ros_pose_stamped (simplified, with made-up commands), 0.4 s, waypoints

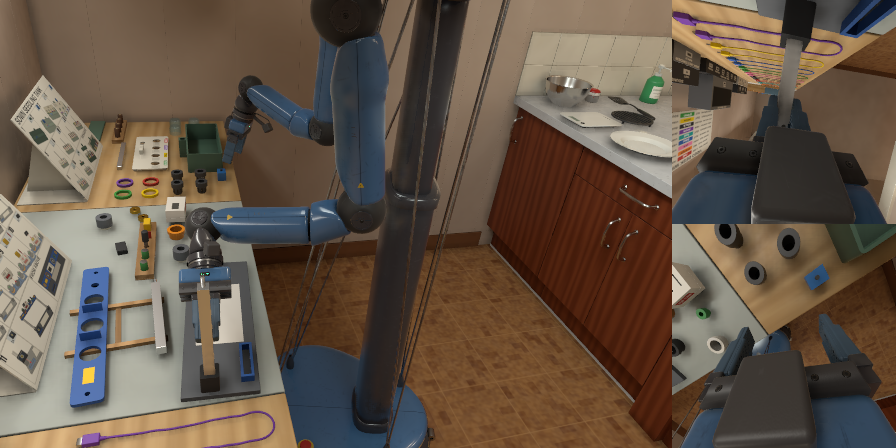R 378 -431 128, 26 3 -97, -16 -98 -8, 94. L 288 394 139, -18 84 -51, -98 -20 1, 19. Base. Camera 112 1088 813, -5 -85 -52, -100 1 8
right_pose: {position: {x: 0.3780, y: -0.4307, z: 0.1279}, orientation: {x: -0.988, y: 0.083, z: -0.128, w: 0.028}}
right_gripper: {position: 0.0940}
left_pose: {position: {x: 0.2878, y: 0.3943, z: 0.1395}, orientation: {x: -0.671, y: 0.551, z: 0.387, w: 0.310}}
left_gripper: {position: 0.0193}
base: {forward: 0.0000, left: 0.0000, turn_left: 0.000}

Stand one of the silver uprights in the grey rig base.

right_pose: {position: {x: 0.3779, y: -0.4307, z: 0.1282}, orientation: {x: -0.988, y: 0.083, z: -0.128, w: 0.028}}
left_pose: {position: {x: 0.2877, y: 0.3939, z: 0.1174}, orientation: {x: -0.671, y: 0.552, z: 0.386, w: 0.310}}
left_gripper: {position: 0.0000}
base: {forward: 0.0001, left: 0.0001, turn_left: 0.000}
